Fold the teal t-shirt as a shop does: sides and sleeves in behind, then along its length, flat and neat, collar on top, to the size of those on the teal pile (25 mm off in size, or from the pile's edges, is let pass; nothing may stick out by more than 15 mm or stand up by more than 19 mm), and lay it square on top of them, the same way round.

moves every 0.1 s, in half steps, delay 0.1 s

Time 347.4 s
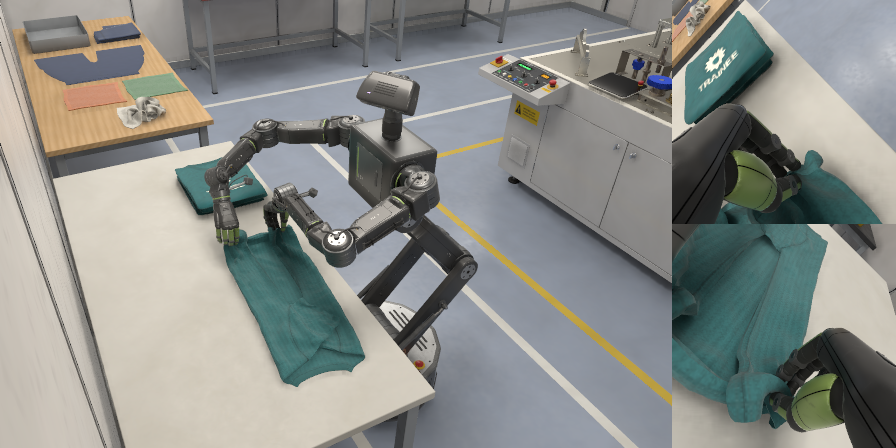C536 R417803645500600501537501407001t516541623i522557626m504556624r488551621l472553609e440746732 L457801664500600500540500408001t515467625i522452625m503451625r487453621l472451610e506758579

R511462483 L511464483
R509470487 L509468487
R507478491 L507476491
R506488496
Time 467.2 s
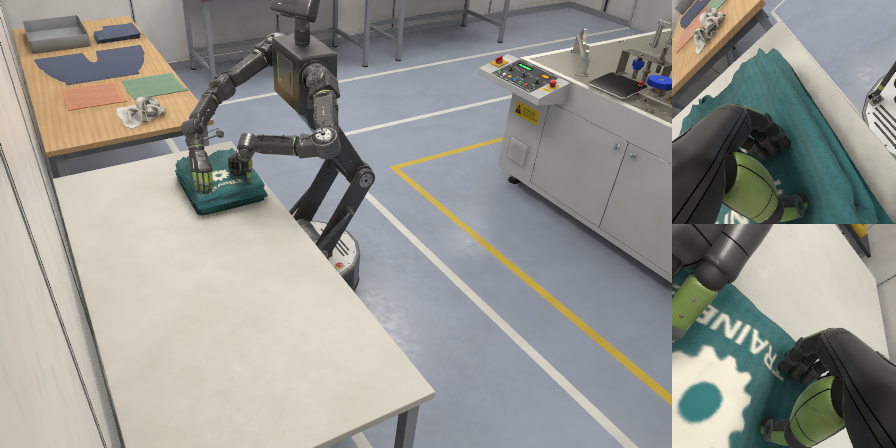C536 R380800724492599493546498411050t515514624i521579625m504579625r488579622l473582609e386739821 L416800743500600500547500412050t515486624i521421625m504421625r488420621l472418609e494738701

R500500504
L500500502m501500500
L500500502
hold
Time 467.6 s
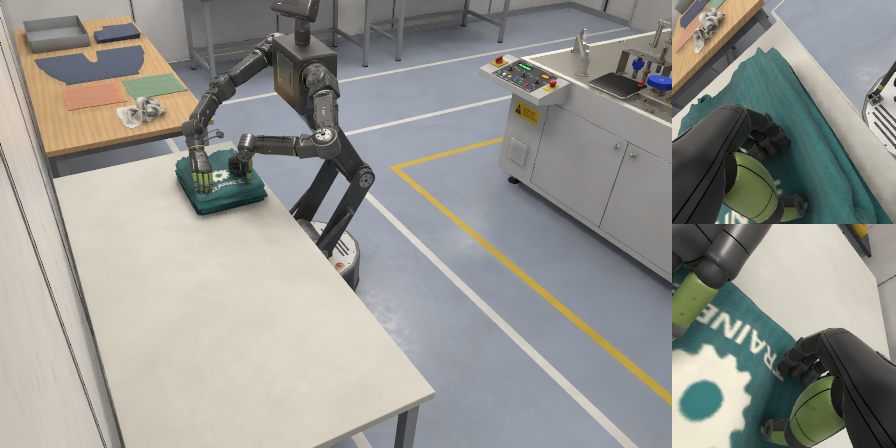C536 R380800725492599493546498411050t515514624i521579625m504579625r488579622l473582609e387739821 L416800743500600500547500412050t515486624i521421625m504421625r488420621l472418609e495738701

hold
Lt500499500
Ri500501500
Lm499500500
hold
Lt499500500
hold
R502500500 L502498500
R504500498 L504500498
R508500495 L506502496
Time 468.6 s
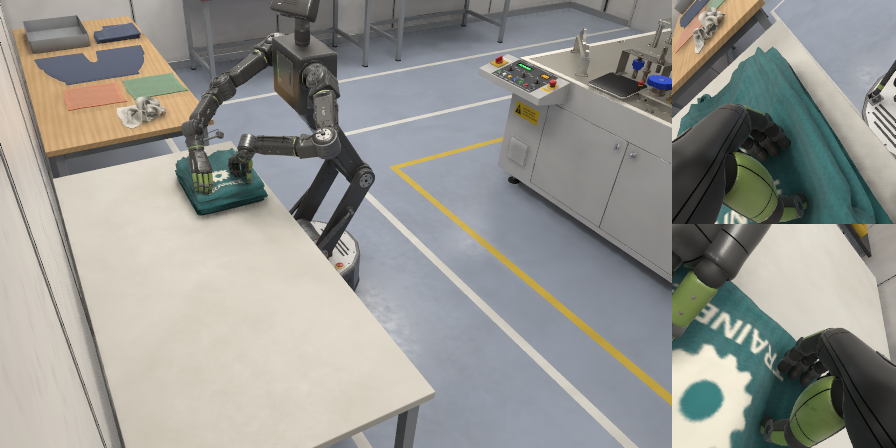C536 R380801724492599493546498411050t515514624i521580625m504579625r488579622l473582609e387739820 L416800743500600500547500412050t514486624i521421625m504421625r488420621l472418609e495738701

R508500493 L506502496t501500500
L504500498
L502498500
Rt499501500 Lm501500500
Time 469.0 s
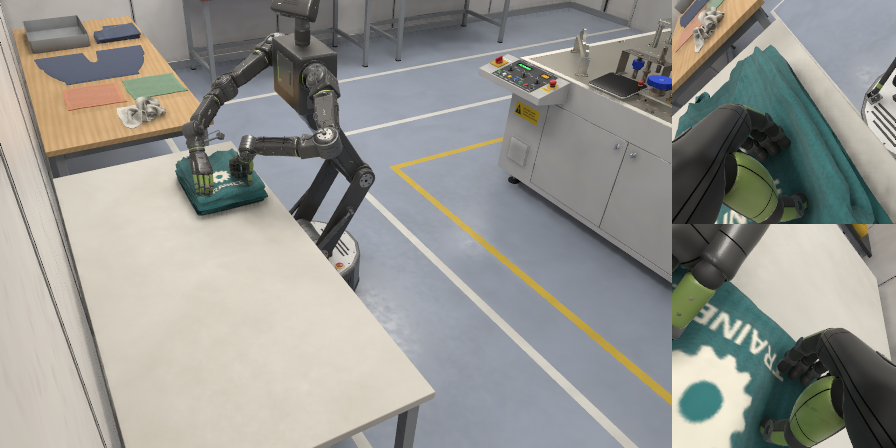C536 R381801723492599493546498411051t515514624i521579625m504579625r488579622l473582609e389739818 L417801741500600500547500412050t515485624i521420625m504420625r488420621l472418609e496738701

L500498502
R502498502i501500501
Lt501501501
Rt500501500
hold
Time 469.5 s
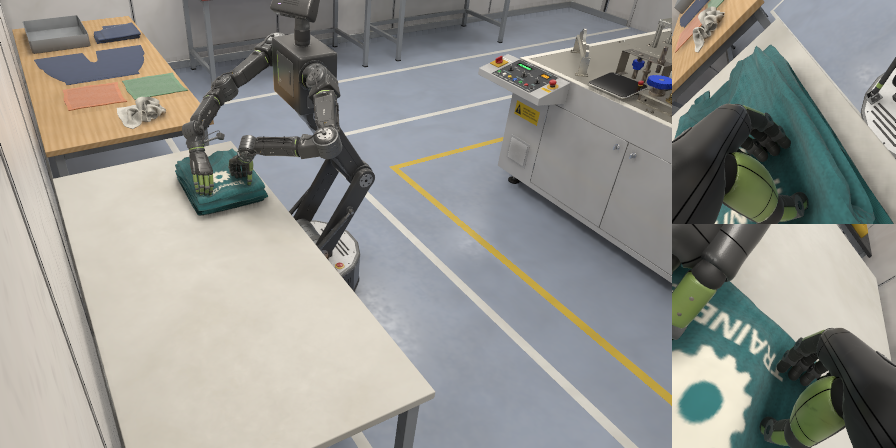C536 R381801723492599493546498411050t514514624i522579626m504579625r488579622l473582609e389739818 L417801741500600500547500412050t515485624i521420625m505420625r488420621l472418609e496738701

hold
Ri499500499 Lm499500500
Rt501501500
Ri499501499 Lt500500499
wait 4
Lt499501500
R502498504 Lm501500500
R502500504i501501501 L500502502
R500504504 L500504502
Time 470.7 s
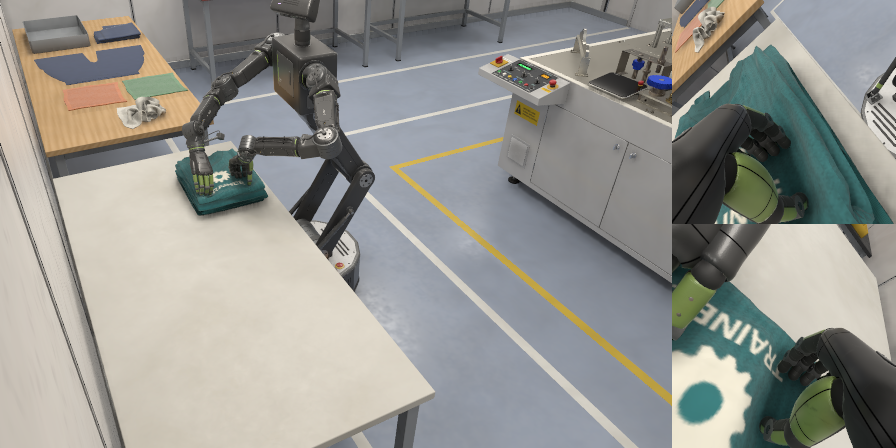C536 R381801723492599493546498411050t515514624i521579625m504579625r488579622l473582609e389739818 L417801741500600500547500412050t515486624i521420625m504420625r488420621l472418609e496738701

R500504504 L502504502t501500500
R502502504 L502504502
Ri500501500 L500504502m499500500
R502502504
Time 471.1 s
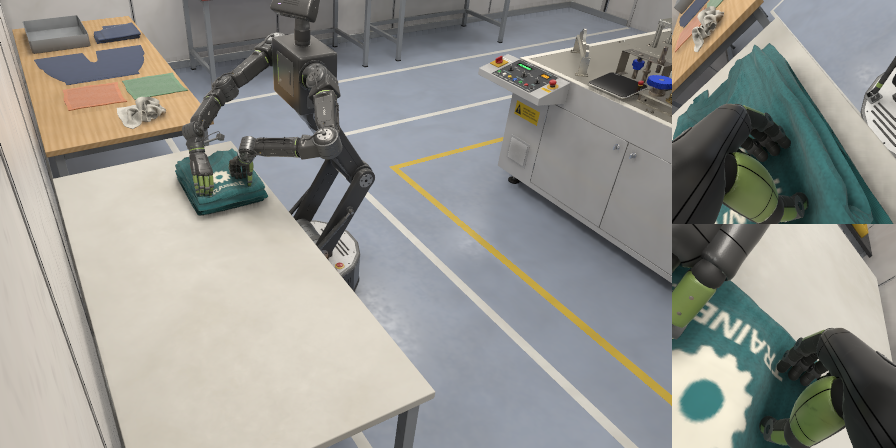C536 R381802723492599493546498411050t515515624i521579626m504579625r488579622l473582609e390739818 L417802741500600500547500412050t515486624i521420625m505421625r488420621l472418609e496738701

L502502502
R500500502 L502502502
R500500502t500500501
R500502504i499501499 L500502502
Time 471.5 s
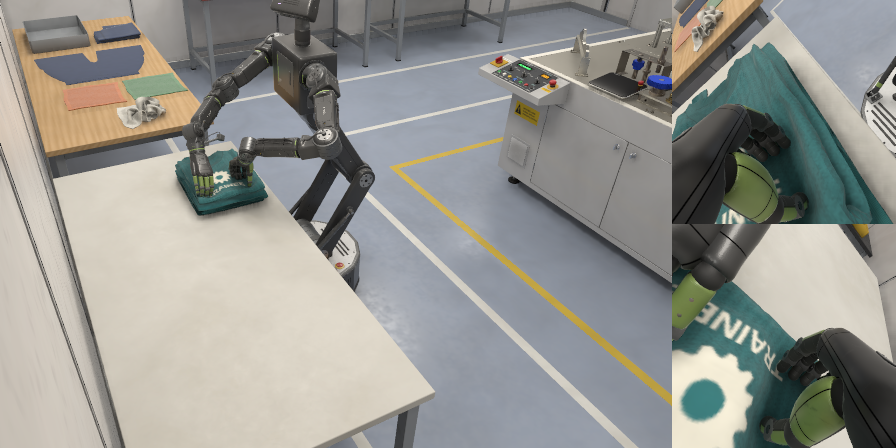C536 R381802723492599493546498411050t515515624i521579626m504579625r488579622l473582609e390740817 L417803741500600500547500412050t515486624i521420625m504421625r488420621l472418609e496738701

Li500501500
R500500504 Lt500500501
Rt500500499 L502502504
R502500504i500500501 Li499501501
